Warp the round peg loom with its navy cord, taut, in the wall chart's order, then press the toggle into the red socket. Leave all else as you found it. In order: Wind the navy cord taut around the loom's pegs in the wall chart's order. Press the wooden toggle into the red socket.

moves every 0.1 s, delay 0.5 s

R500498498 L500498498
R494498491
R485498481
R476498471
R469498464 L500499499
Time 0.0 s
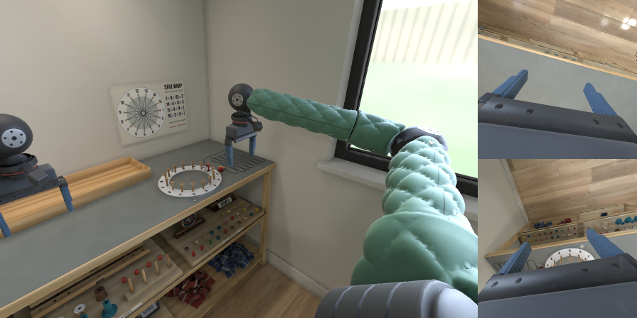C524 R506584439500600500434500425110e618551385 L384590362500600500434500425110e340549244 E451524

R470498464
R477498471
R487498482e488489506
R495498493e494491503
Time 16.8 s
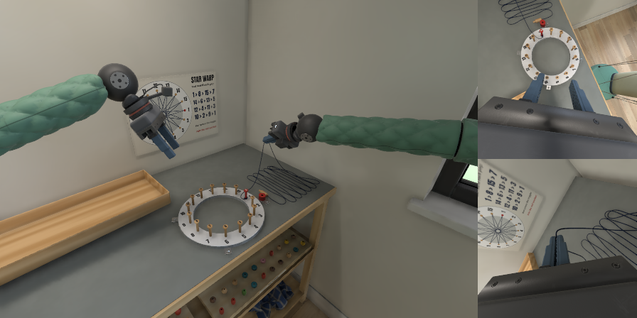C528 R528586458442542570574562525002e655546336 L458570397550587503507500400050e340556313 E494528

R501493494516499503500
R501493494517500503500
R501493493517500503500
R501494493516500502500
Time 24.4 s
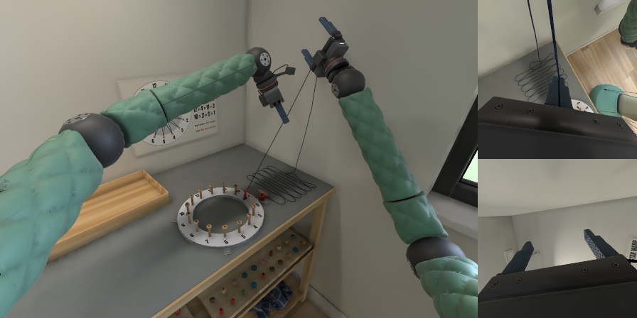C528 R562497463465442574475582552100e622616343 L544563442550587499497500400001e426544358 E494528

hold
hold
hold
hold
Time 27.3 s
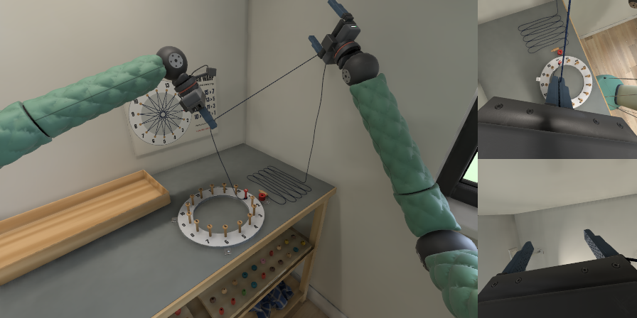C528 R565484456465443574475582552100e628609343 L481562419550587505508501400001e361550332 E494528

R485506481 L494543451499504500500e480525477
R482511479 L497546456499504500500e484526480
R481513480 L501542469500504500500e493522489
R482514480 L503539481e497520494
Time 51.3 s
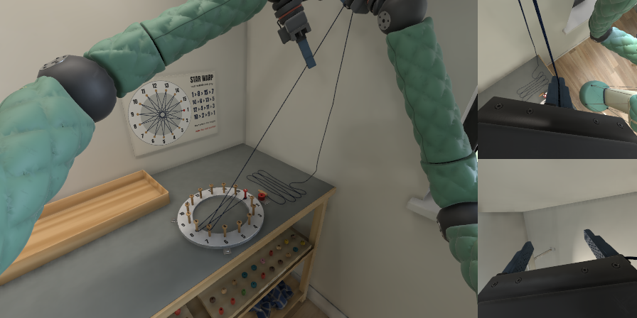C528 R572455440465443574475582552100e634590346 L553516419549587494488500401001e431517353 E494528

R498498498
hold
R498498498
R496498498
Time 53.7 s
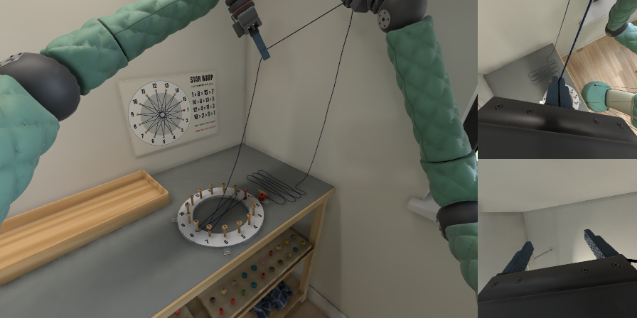C528 R572454440465443574475582552100e634590347 L517512438551586502504500400001e413516350 E494528

R500496497 L474514508500497500500
L486524504500498500500e495516502
R499497499 L495539501e494523504
L497551500e491531504
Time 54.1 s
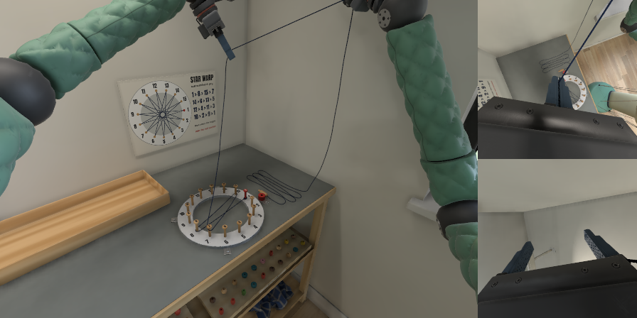C528 R572454440465443574475582552100e634590347 L492514450550586507514500401001e403518348 E494528

R498497499 L498561499
L498563499
R497497498 L500565498e494539504
R497499498 L500564498e495538502
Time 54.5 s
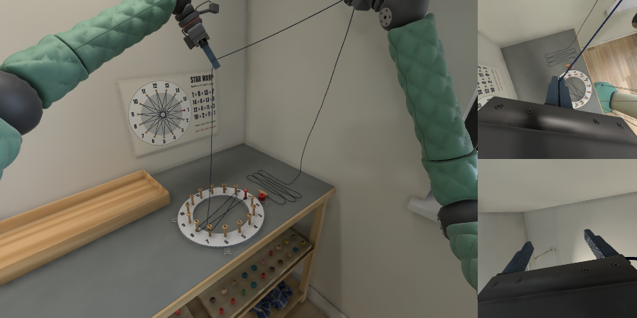C528 R572453440465443574475582552100e635589347 L485525453549586509517500401001e396524347 E494528

R496502498 L499564498e497539502
R493506499 L500566498e500538503
R489511501 L501561499
R485516501 L504557499
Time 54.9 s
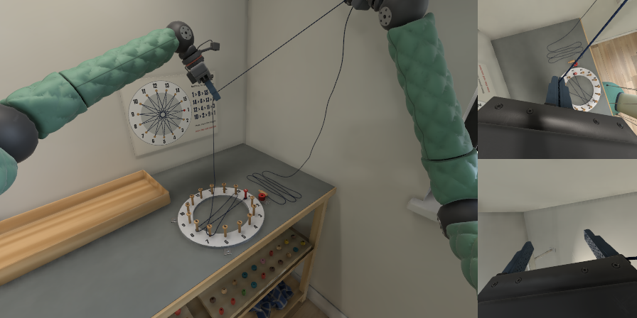C528 R572453440465443574475582552100e634589347 L485553453549586508517500401001e389540347 E494528

R484520502 L513553498500501500500
R486520502 L521553498500502500500e520530507
R487522501 L524550497501502500500e522528508
R488520500 L522545495501502500500e520527506
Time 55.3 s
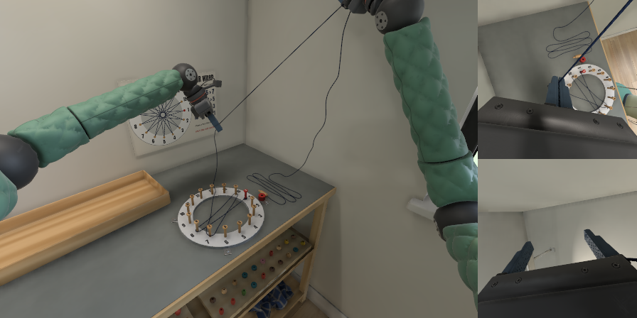C528 R570457441465443574475582552100e632593347 L486582453549587508517500401001e384555346 E494527

R490516499 L518537487500502500500e514523504
R492512497 L512526480500503500500
R493507495 L503513475
R495503494 L496500470500502500500
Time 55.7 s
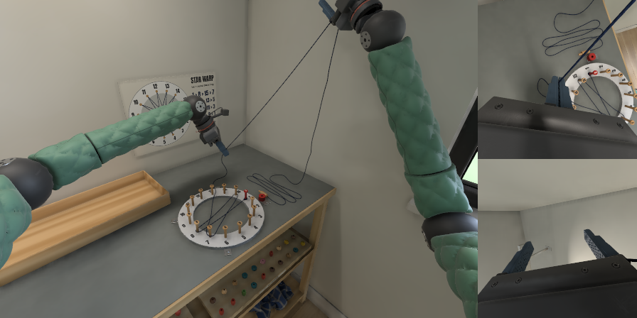C528 R564467442465443574475582552100e628601347 L494606452550587507515500401001e389567348 E494527

R496501493 L490495460500503500500
R497500492 L488495452500504499500e471503485
R497499491 L492496448500504499500
R497500490 L497497446500505500500
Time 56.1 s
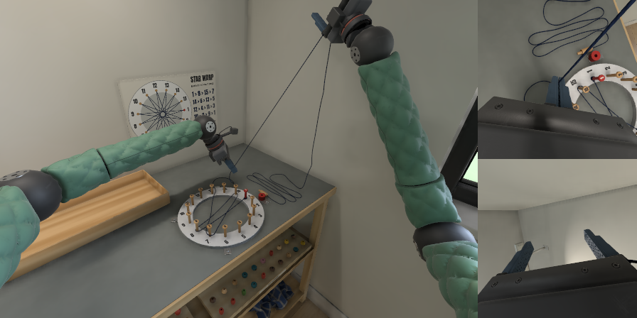C528 R561472442465443574475582552100e625606346 L499618445550587506511500401001e387573346 E494528

R498501489 L504498442499506500500
R498501489 L508499439499507500500e485506489
R498503488 L510499435499507500500e486502490
R497504487 L509498436499507500500
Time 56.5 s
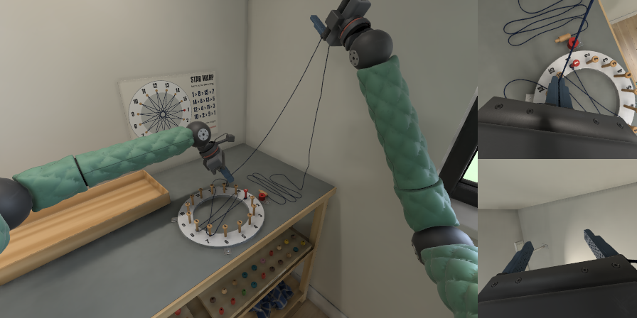C528 R560473439465443574475582552100e625608346 L496616426550586504506501400001e373573339 E494528

R496506487e493514497 L509499439499507500500
R495507487e492515496 L509500443499506500500
R494511487e494516494 L508504452500505500500
R493513488501500500500 L507509464500504500500
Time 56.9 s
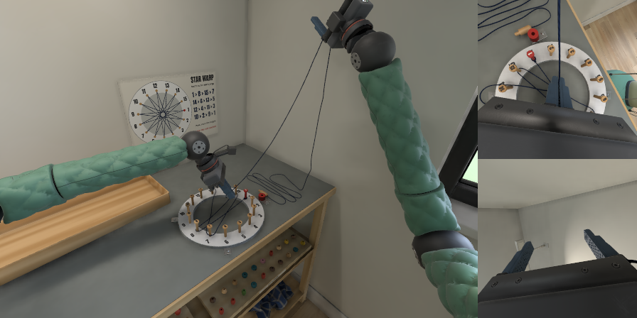C528 R560475435465443574475582552100e625611344 L499617400550587499497501400001e364574333 E494528

R491516488 L505519476499503500500
R490516490 L500526487
R489516491 L491524492
R488513491 L482515495
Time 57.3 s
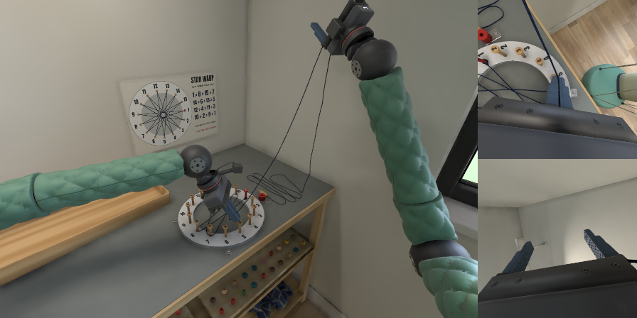C528 R558479430465443574475582552100e624617342 L503618377550587495489501401001e360575330 E494528

R488509492 L471506495500498499500
R489504494 L465499494e474498477
R491498497 L469491496500498500500
R496492500 L481483498
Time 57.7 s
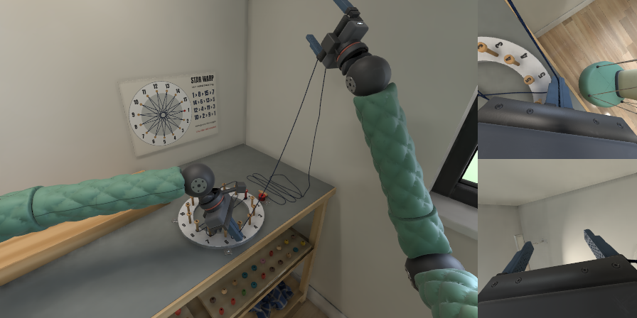C528 R554487426465442574475582552100e621624339 L503628369549587493486500401001e358581327 E494528

R502487504 L491475501500499501500
R505483506 L496470506
R507480507 L498477516500498500500
R508480508 L498486526500497500500
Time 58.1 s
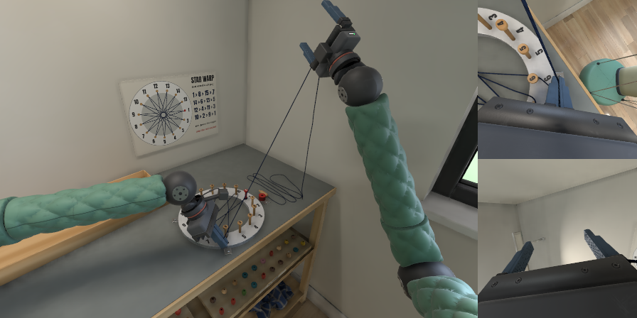C528 R550490424465442574475582552100e618628339 L490628368550586495489500401001e348579319 E494528

R511479510 L501493532500497500500e513499513
R512479511e506482507 L508496532500498500500e518499517
R515478509 L518499525e523502521
R515478507 L528499517e528504524
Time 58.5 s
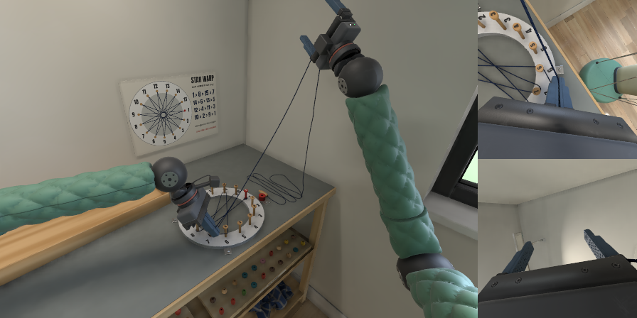C528 R552484427465442574475582552100e619622342 L487618371550586496491500400001e347575318 E494528

R515480506 L534500508501501500500e530505524
R512482503 L535501502501502500500e531505523
R510486502 L531504499500503500500e527506519
R506489501 L524503500
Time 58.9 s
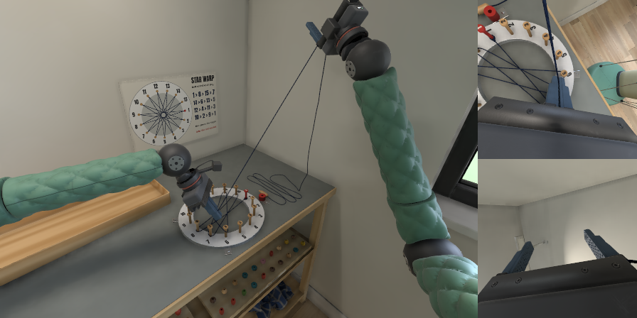C528 R557475432465442574475582552100e623613345 L491616384550586496494500400001e354574325 E494528

L514501500
hold
hold
hold
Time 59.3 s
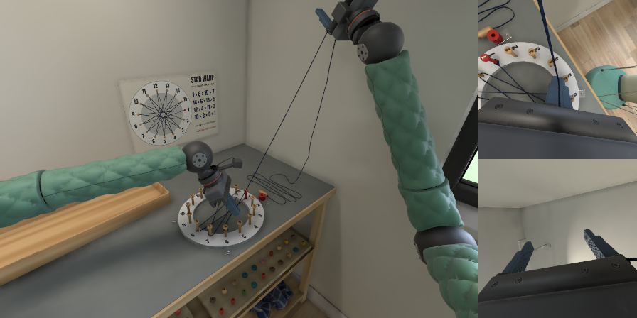C528 R563468434465442574475582552100e627606346 L505618387550587495491500400001e364574334 E494528

hold
hold
R501498499
R501498499
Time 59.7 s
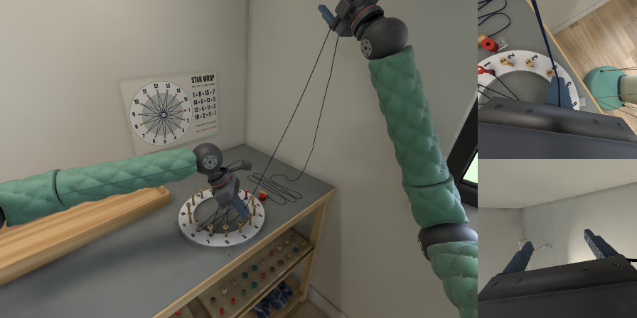C528 R563467435465442574475582552100e628605346 L509619387549587494490499400001e368575336 E494528

hold
hold
hold
hold
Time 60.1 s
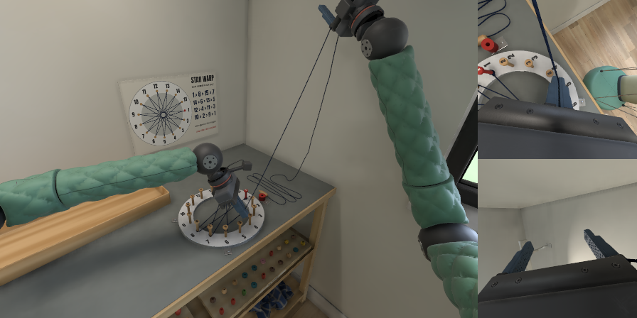C528 R564467435465442574475582552100e628605346 L508619387549587494490499400001e368575336 E494528

hold
R502495500 L497492497
R503492501 L492487494
R503490500 L488486491
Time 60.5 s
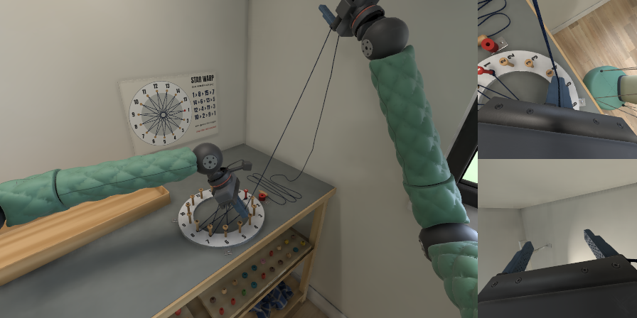C528 R564467435465442574475582552100e629605346 L508619387549587494490499400001e368575336 E494528

R502490499 L486490490
R502489500 L488494492
R501491501 L494497495500500500519
R501494501 L498499498500500500500
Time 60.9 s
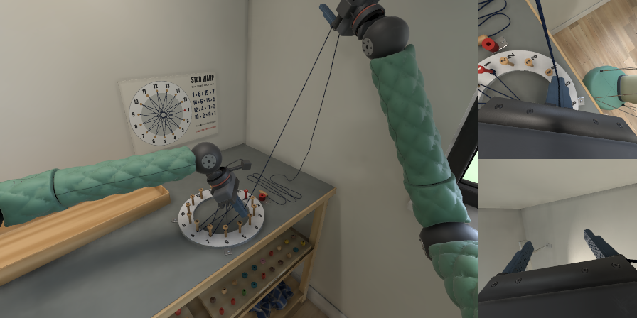C528 R565466435465442574475582552100e629603346 L507616386549587495490499400001e366574334 E494528

hold
R499498498
R499497497 L499496499500500500530
R500494498 L499486502
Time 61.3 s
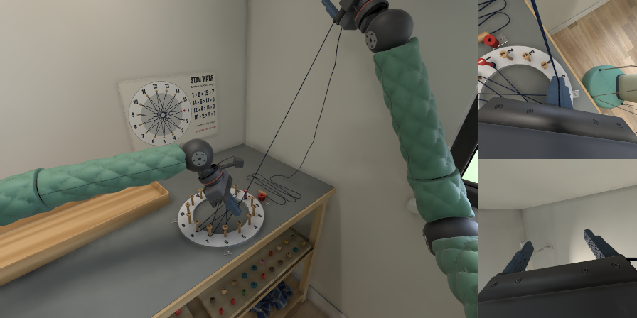C528 R566463436465442574475582552100e630600346 L503614383550587495490500400001e362573332 E494528

R501492500 L501473505
R502491500 L503460508
R502491500 L506450511e512478511
R502492500 L513445513e520474516
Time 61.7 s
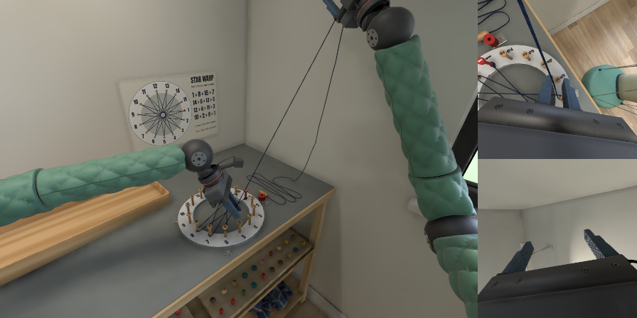C528 R566462436465442574475582552100e630599346 L503614383550587495490500400041e361573331 E494528

R502492500e499498502 L519443515e527474519
R502492501e498498502 L524444516500501500500e532475520
R501491501e499494502 L525444517e534474520
R501492500 L526445517e536476519
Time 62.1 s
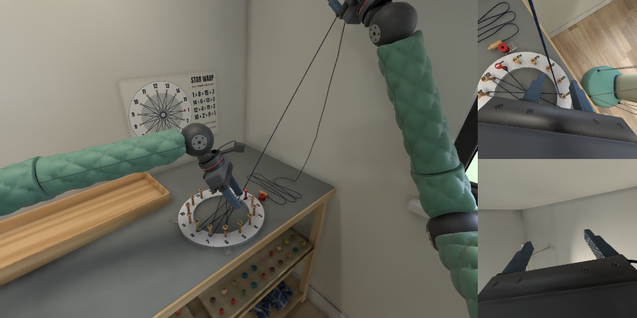C528 R567460437465442574475582552100e631597347 L504599387550587495490500400050e364565334 E494528

R501492499 L525446516e537474517
R501492499 L525445516501501500500e537474515
R501491499 L525444517e541474515
R501493499 L525446516e542473513
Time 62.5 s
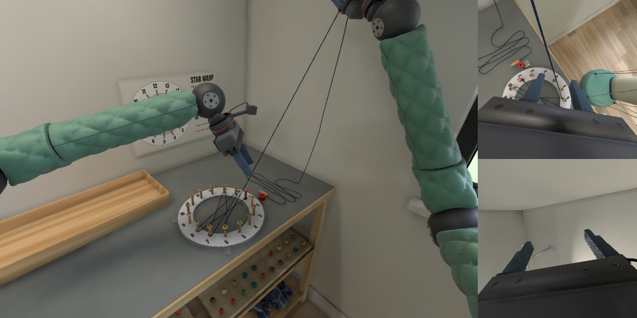C528 R569457438465442574475582552100e631594347 L514574394550587494489500401050e376552342 E494528

R501494500 L525445516e543473511
R500493500 L525445516500501499500e545473509
R500493499 L525449516
R500494500 L526456514
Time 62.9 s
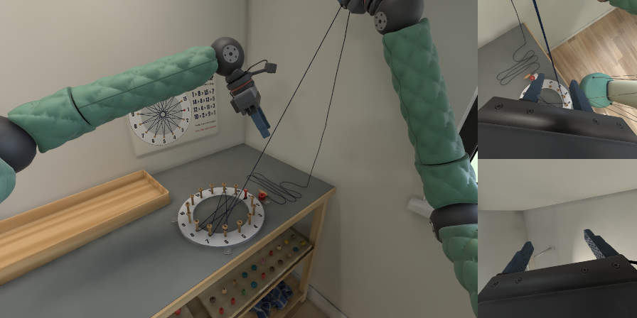C528 R570454438465442574475582552100e632592348 L525551402549587494488500401050e391539348 E494528

R500493499 L528465512501500500500
R500493499 L532473512
R500494499 L533478511
R500495500 L526481509
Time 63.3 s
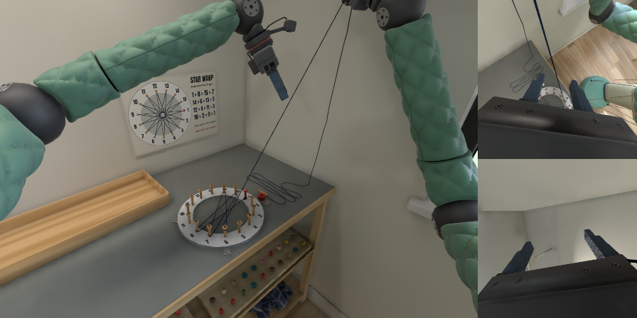C528 R570452439465442574475582552100e632590348 L537527410550586493487499401050e409525351 E494528

R499495500 L516483506501499500490
R498494499 L506489503
R498494499 L500495499501500499460
R499495499 L498497499500500499460
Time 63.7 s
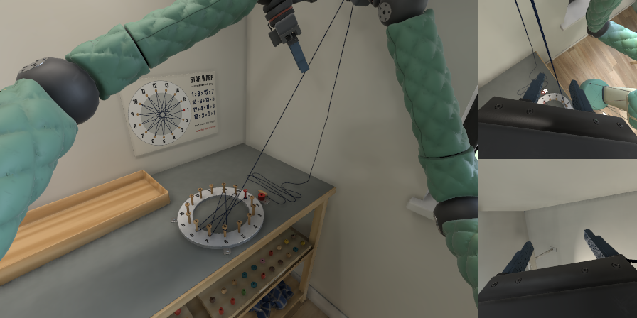C528 R571450439465442574475582552100e633588348 L551515416550587493487499401050e428517353 E494528

R500495499 L499498499500500500500e509501501
R501495499
R501496498
hold
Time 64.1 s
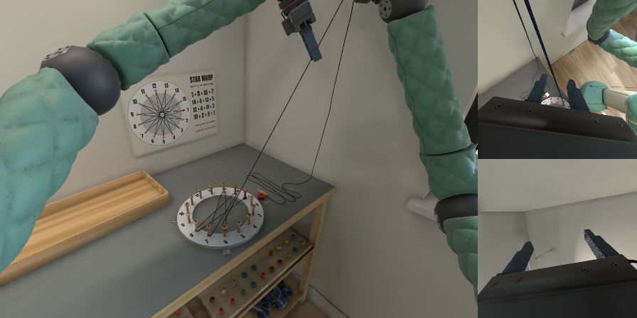C528 R571449440465442574475582552100e632586349 L555511418550587494487500401019e434514352 E494528

R498497498
hold
hold
hold
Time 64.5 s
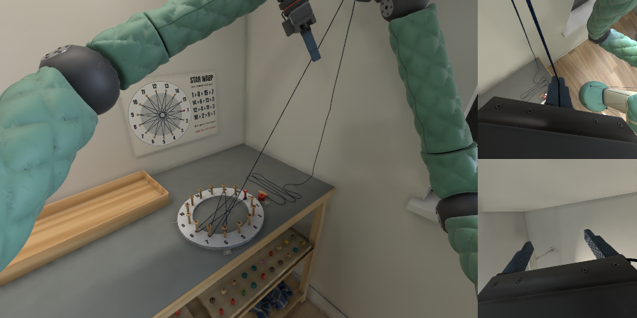C528 R572448440465442574475582552100e633585348 L555511418549587494487500401001e434513352 E494528

hold
hold
R497497498
hold
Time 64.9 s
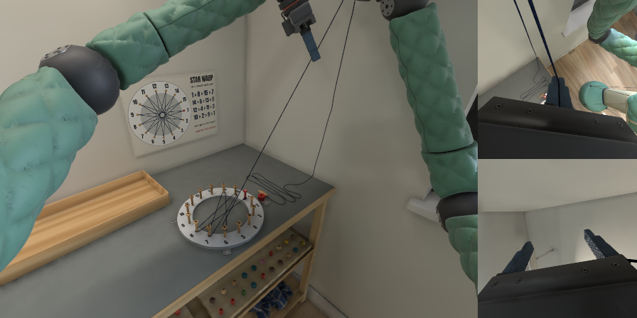C528 R572448440465442574475582552100e633585348 L555511418550587494487500401001e434513352 E494528

hold
hold
hold
hold
hold
